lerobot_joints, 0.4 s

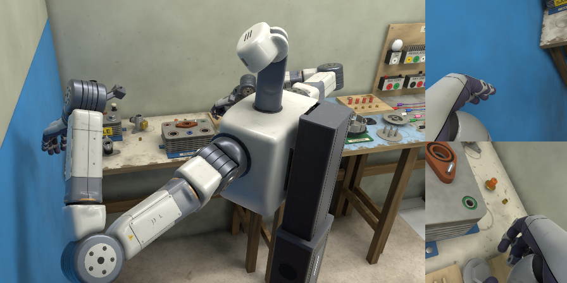R joints 91 93 -105 120 62 -45 35, 461 -422 61, 1 0 -100, 100 5 1, 21, tips 17 21 106, 17 72 108, 6 43 74, -10 40 66, -21 39 59. L joints 24 81 27 126 93 -106 32, 366 389 339, 0 0 -100, -100 4 0, 96, tips 15 12 123, 21 -106 124, 4 -106 125, -13 -107 122, -28 -104 102. Torso joints 653. Base. Camera -361 863 879, 48 -71 -52, -82 -58 3
{"right_j1.pos": 90.6, "right_j2.pos": 93.3, "right_j3.pos": -105.2, "right_j4.pos": 119.5, "right_j5.pos": 61.8, "right_j6.pos": -44.5, "right_j7.pos": 34.8, "right_grip.pos": 22, "right_thumb_x.pos": 17.1, "right_thumb_y.pos": 21.4, "right_thumb_z.pos": 106.2, "right_index_x.pos": 17.1, "right_index_y.pos": 71.6, "right_index_z.pos": 107.6, "right_middle_x.pos": 6.3, "right_middle_y.pos": 43.5, "right_middle_z.pos": 73.8, "right_ring_x.pos": -10.2, "right_ring_y.pos": 40.4, "right_ring_z.pos": 65.7, "right_little_x.pos": -21.3, "right_little_y.pos": 39.4, "right_little_z.pos": 59.2, "left_j1.pos": 24.5, "left_j2.pos": 81.1, "left_j3.pos": 26.9, "left_j4.pos": 126.5, "left_j5.pos": 92.7, "left_j6.pos": -105.6, "left_j7.pos": 32.2, "left_grip.pos": 100, "left_thumb_x.pos": 15.0, "left_thumb_y.pos": 12.0, "left_thumb_z.pos": 123.1, "left_index_x.pos": 21.1, "left_index_y.pos": -105.7, "left_index_z.pos": 124.2, "left_middle_x.pos": 4.0, "left_middle_y.pos": -106.2, "left_middle_z.pos": 125.3, "left_ring_x.pos": -12.6, "left_ring_y.pos": -106.9, "left_ring_z.pos": 121.5, "left_little_x.pos": -28.2, "left_little_y.pos": -104.4, "left_little_z.pos": 102.2, "t1.pos": 652.8, "forward.pos": 0.0, "left.pos": 0.0, "turn_left.pos": 0.0}

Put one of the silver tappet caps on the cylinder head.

{"right_j1.pos": 88.3, "right_j2.pos": 92.5, "right_j3.pos": -106.9, "right_j4.pos": 119.5, "right_j5.pos": 56.0, "right_j6.pos": -43.0, "right_j7.pos": 41.5, "right_grip.pos": 22, "right_thumb_x.pos": 17.0, "right_thumb_y.pos": 21.2, "right_thumb_z.pos": 106.2, "right_index_x.pos": 17.1, "right_index_y.pos": 71.5, "right_index_z.pos": 107.6, "right_middle_x.pos": 6.3, "right_middle_y.pos": 43.5, "right_middle_z.pos": 74.0, "right_ring_x.pos": -10.2, "right_ring_y.pos": 40.4, "right_ring_z.pos": 65.8, "right_little_x.pos": -21.6, "right_little_y.pos": 39.5, "right_little_z.pos": 58.6, "left_j1.pos": 24.4, "left_j2.pos": 81.1, "left_j3.pos": 26.8, "left_j4.pos": 126.5, "left_j5.pos": 92.7, "left_j6.pos": -105.5, "left_j7.pos": 32.2, "left_grip.pos": 100, "left_thumb_x.pos": 15.0, "left_thumb_y.pos": 12.0, "left_thumb_z.pos": 123.1, "left_index_x.pos": 21.1, "left_index_y.pos": -105.6, "left_index_z.pos": 124.2, "left_middle_x.pos": 4.0, "left_middle_y.pos": -106.2, "left_middle_z.pos": 125.3, "left_ring_x.pos": -12.6, "left_ring_y.pos": -106.9, "left_ring_z.pos": 121.5, "left_little_x.pos": -28.2, "left_little_y.pos": -104.4, "left_little_z.pos": 102.2, "t1.pos": 652.8, "forward.pos": -0.1, "left.pos": -0.1, "turn_left.pos": 0.0}
